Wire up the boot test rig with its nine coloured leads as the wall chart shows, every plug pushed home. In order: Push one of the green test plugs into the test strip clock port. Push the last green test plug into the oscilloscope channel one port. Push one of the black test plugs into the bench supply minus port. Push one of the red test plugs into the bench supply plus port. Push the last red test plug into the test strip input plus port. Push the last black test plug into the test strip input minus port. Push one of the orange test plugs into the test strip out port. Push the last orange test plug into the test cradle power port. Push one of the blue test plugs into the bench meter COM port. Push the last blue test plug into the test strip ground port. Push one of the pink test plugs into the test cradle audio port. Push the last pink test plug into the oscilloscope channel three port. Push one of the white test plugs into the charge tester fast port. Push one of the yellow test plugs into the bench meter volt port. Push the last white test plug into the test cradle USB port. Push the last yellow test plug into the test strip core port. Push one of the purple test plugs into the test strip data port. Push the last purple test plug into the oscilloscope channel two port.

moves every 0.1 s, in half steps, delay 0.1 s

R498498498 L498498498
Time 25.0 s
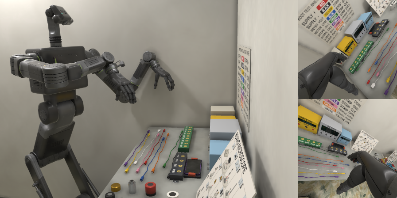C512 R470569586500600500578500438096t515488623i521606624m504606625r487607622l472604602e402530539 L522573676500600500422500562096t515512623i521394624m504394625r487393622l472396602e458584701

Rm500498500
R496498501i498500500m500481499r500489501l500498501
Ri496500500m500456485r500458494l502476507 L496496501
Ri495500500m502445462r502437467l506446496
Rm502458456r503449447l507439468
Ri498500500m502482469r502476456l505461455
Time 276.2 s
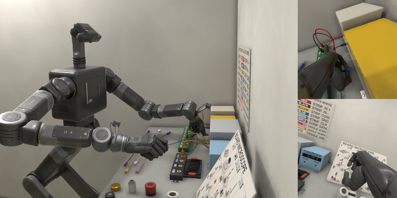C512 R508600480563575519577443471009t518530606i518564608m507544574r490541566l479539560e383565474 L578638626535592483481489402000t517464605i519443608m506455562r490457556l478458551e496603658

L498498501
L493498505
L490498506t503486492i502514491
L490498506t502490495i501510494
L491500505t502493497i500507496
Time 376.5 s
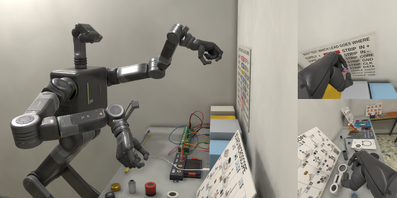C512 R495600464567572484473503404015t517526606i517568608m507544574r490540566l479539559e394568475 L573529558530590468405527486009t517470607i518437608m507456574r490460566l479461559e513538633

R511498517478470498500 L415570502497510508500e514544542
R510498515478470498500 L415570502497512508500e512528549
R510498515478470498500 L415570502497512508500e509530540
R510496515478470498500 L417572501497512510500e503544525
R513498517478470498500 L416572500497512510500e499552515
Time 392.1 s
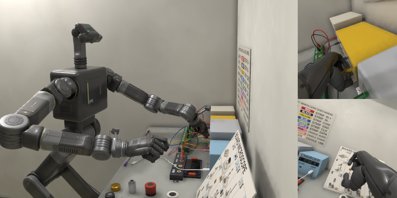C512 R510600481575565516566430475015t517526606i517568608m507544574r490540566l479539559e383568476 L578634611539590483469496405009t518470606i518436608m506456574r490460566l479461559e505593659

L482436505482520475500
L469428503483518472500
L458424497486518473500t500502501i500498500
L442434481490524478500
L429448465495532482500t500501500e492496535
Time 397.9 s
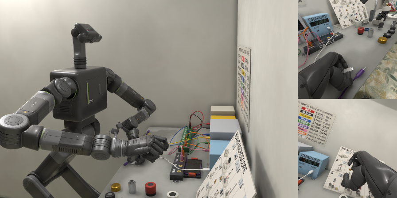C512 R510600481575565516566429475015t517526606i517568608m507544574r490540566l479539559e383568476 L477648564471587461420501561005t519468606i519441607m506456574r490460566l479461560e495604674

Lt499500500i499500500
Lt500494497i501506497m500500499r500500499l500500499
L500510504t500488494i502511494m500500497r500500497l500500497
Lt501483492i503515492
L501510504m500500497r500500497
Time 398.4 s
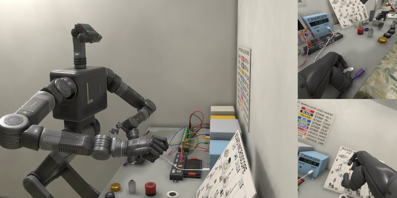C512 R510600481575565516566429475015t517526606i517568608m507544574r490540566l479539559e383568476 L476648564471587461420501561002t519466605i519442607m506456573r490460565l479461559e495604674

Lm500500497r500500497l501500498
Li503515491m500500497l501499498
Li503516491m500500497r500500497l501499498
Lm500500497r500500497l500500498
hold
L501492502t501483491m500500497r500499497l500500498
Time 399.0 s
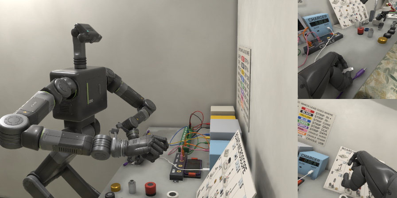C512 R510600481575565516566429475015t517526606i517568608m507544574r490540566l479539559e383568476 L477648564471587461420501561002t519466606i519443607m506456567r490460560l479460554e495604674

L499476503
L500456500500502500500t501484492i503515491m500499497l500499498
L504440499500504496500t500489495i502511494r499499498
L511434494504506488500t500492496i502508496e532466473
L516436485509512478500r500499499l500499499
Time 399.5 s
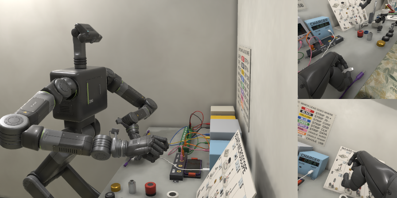C512 R510600481575565516566429475015t517526606i517568608m507544574r490540566l479539559e383568476 L477640564472588462421501561002t519466607i518443608m506455563r490459557l479459552e497602673

L522450479511516472500r500498500
L523464476510516470500
L524474478511516468500
L524480478511516468500
L524484478511518468500
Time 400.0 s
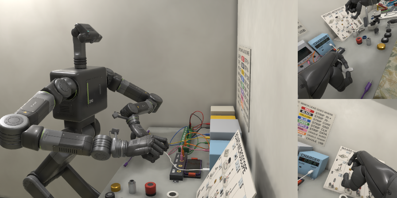C512 R510600481575565516566429475015t517526606i517568608m507544574r490540566l479539559e383568476 L483628559491596473432514572002t518466606i520443609m506455563r490457556l478458551e506592661

L524486478511518468500e519464459
L524488478512516470500e516464462
L524488478510516470500e512468463
L526490477510516469500
L528492477511516468500
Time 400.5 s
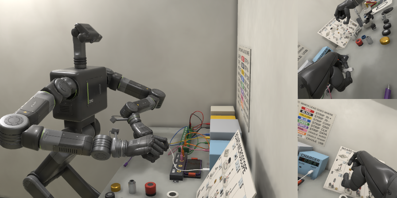C512 R510600481575565516566429475015t517526606i517568608m507544574r490540566l479539559e383568476 L491625552516597483449523583002t518466606i520443609m506455563r490457556l478458551e510583651

L528490477511518468500
L528494477510518469500
L529496476510516469500
L531496475510516469500
L532498477511518468500e504470471
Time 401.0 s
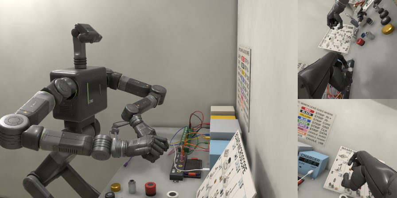C512 R510600481575565516566429475015t517526606i517568608m507544574r490540566l479539559e383568476 L500623546541590488471525592002t518466606i520443609m506455563r490457556l478458551e512576643

L534498476511518468500e502468471
L536500476511516468500
L536500476510516470500
L538504475510518470500t501491496i500509495
L538502475511518468500t501492496
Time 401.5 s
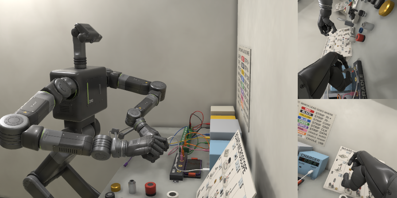C512 R510600481575565516566429475015t517526606i517568608m507544574r490540566l479539559e383568476 L510623539564576489492520598002t518466606i520443609m506455563r490457556l478458551e512570636

L538504475511516468500t502490495i501510494
L538504475510516469500t501491496i502509495r500500499e495484474
L538504475510518469500t501490495i502510494
L538504477510518470500t501491496i502509495
L535514480509514473500
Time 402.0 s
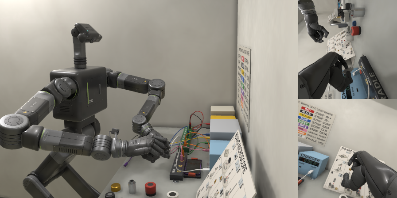C512 R510600481575565516566429475015t517526606i517568608m507544574r490540566l479539559e383568476 L521624531582555484513509599002t519466607i518443609m506455563r490457556l478458551e511566630

L532526484507512478500
L525536488505508485500
L518532495
L506524500t501492496i501508495
L501510502
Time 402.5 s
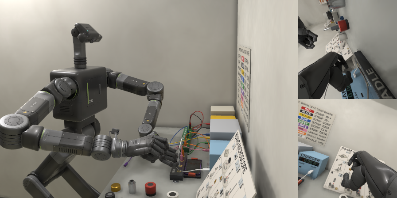C512 R510600481575565516566430475015t517526606i517568608m507544574r490540566l479539559e383568476 L530631526589542480522500598002t519466607i519443609m506455563r490457555l478458551e508570626

hold
hold
hold
hold
hold
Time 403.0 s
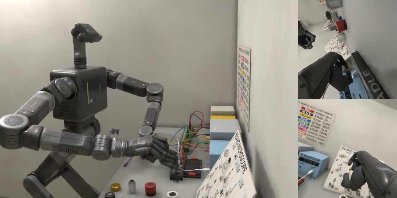C512 R510600481575565516566429475015t517526606i517568608m507544574r490540566l479539559e383568476 L530633526588542480522500598002t519466607i519443608m506455563r490457555l478458551e508571626

L500498504
hold
hold
hold
hold
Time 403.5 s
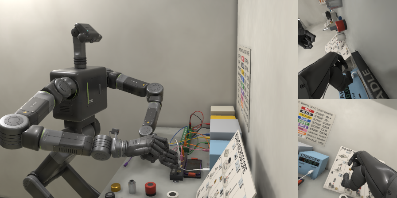C512 R510600481575565516566429475015t517526606i517568608m507544574r490540566l479539559e383568476 L530633527588542480522500598002t519466607i519443608m506455563r490457555l478458551e508571627

hold
L497500499501502504500
L497502497502502506500
L497502499501500504500
L499502503
hold
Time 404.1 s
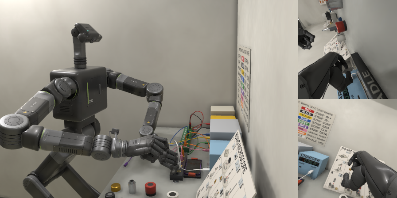C512 R510600481575565516566429475015t517526606i517568608m507544574r490540566l479539559e383568476 L529634526587545480523500597002t519466607i519443608m506455563r490457555l478458551e508571626

hold
hold
hold
hold
hold
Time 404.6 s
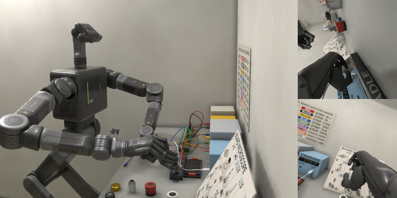C512 R510600481575565516566429475015t517526606i517568608m507544574r490540566l479539559e383568476 L530634526587545480523500597002t519466607i519443608m506455563r490457555l478458551e508571626

hold
hold
hold
hold
hold
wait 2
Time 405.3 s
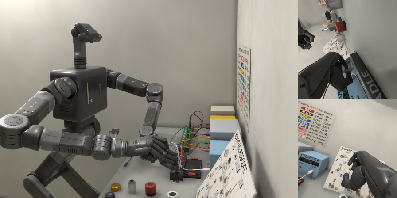C512 R510600481575565516566429475015t517526606i517568608m507544574r490540566l479539559e383568476 L530634526587545480523500597002t519466607i519443608m506455563r490457555l478458551e508571626

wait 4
L498498501
L500502500
L501504502
L499504503
L499504503
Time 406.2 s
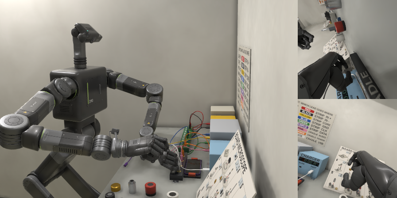C512 R510600481575565516566429475015t517526606i517568608m507544574r490540566l479539559e383568476 L530635526587545480523500597002t519466607i519443608m506455563r490457555l478458551e507572626

L499504503
L500506504t500490495i502510494
L500510504t500488494i502512493
L502514506t501487493i503513492
L502512506501500502500t502485492i503515491
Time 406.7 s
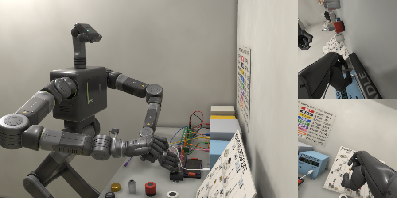C512 R510600481575565516566429475015t517526606i517568608m507544574r490540566l479539559e383568476 L530636526587544480523500597002t518466607i518443608m506455563r490457555l478458551e507573626

L500510504t503483491i504516490
Lt503483490i504517489
hold
hold
L498508505
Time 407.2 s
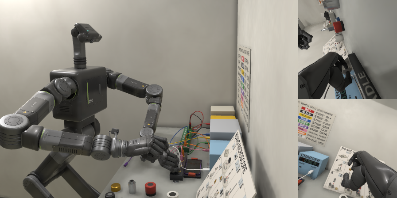C512 R510600481575565516566429475015t517526606i517568608m507544574r490540566l479539559e383568476 L530636526587545480522500597002t517466607i518443608m506455563r490457555l478458551e507573626

L498510505
L498512505
L498514505
hold
L499514503
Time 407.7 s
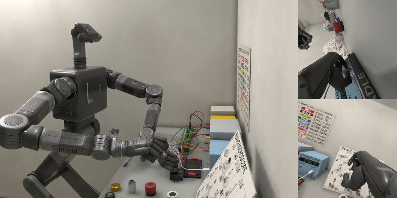C512 R510600481575565516566429475015t517526606i517568608m507544574r490540566l479539559e383568476 L530637526587545480523500597002t517466607i518443608m506455563r490457555l478458551e507574626

L499516503
hold
L500514504
L501514504
hold
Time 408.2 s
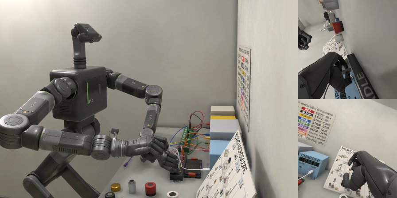C512 R510600481575565516566429475015t517526606i517568608m507544574r490540566l479539559e383568476 L530637526587545480523500597002t516466606i518443608m506455563r490457555l478458551e506574626

hold
hold
hold
L500514504t506482490i504516489
L498516505
hold
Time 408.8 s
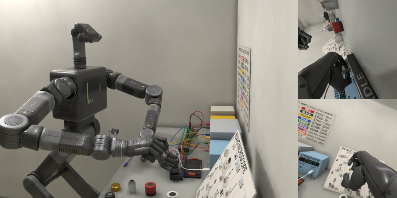C512 R510600481575565516566429475015t517526606i517568608m507544574r490540566l479539559e383568476 L530637526587545480523500597002t516466606i518443608m506455563r490457555l478458551e506574626

L497518503
hold
hold
L499506503
L498500501t504486493i502513493
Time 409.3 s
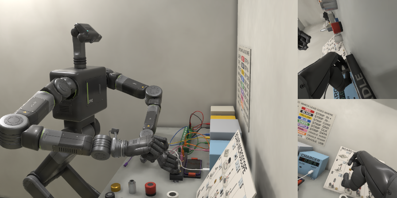C512 R510600481575565516566429475015t517526606i517568608m507544574r490540566l479539559e383568476 L530638526587545480523500597002t516466606i518443608m506455563r490457555l478458551e506575626

L497498499t502495498i501505498
Lt499501500i498500500
Lt498502500i495498499
Lt500503500i498497500
Lt500503500i499497500
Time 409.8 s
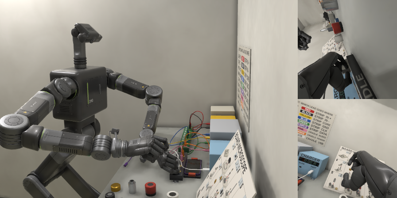C512 R510600481575565516566429475015t517526606i517568608m507544574r490540566l479539559e383568476 L529638526587545480523500597003t516467606i519442609m506455563r490457555l478458551e506575626

L499498503t500506500i499493500m500501502r500501501l500501501
Lt501505500i499493499m500501506r500501502
Lt501502500m500502507r500501505l500501504
Lm500501507r500501504l501501504
Lm500500506r500501506l501501506
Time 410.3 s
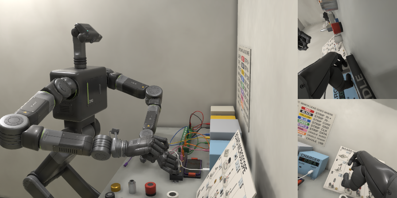C512 R510600481575565516566429475015t517526606i517568608m507544574r490540566l479539559e383568476 L529638526587545480523499597013t517473606i517434608m506457568r490458558l478459552e506575626

Lr500501505
Lr500501505l500501504
Lr500500502l500500502
Lm500500501r500500501l500500501
Rt501502500i500497500 L495496504r500500501
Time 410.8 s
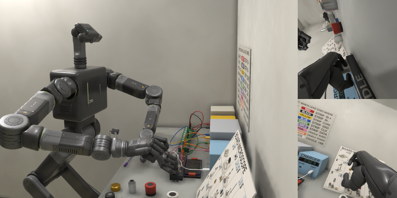C512 R510600481575565516566429475015t517526606i517568608m507544574r490540566l479539559e383568476 L529638526587545480523499597012t517472606i517433608m506457574r490460565l478461559e506575626

Ri500498499 L477490507
Rt501507498i501493497m500500498r500500498l500500499 L456478513
Rt500503500i500497500m500500501r500500501l500500501 L448452515498498501500
Rt500503499i501496499m499500500r500500499l501500500 L457426516496496501500e517458504
Rt500498501i500501501m500500501r500500501l500500501 L483412517489490506500e519456512
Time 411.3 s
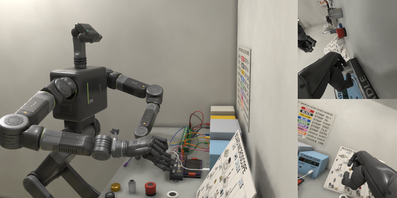C512 R510600481575565516566429475007t518531605i518563606m507544573r490540565l478539559e383568476 L522633528587546480522500597012t517472606i517433608m506457574r490460566l478461559e507573627

Rt501500500i500498500 L510410520483482513500e519464523
Rt501505498i501494498m500500498r500500498l500500498 L529414521479476517500e516474526
R499496509t500501500i500500501m500500501r499500500l501500500 L538422520477474517500e512480525
R498500529501500504500t499499501i499503501r500500501 L542430520477474517500e511484524
R495504553507502506500l500500501 L541432519476476516500e510484522
